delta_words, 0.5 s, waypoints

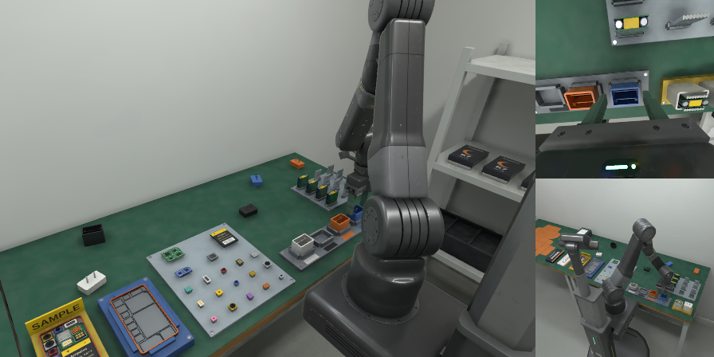R 316 579 896, 0 100 0, 75 0 67, 63. Base. Camera 643, 3 48 87, 100 -6 0

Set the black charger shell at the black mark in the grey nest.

R left 90 up 29 near 17 cw 1 open 5
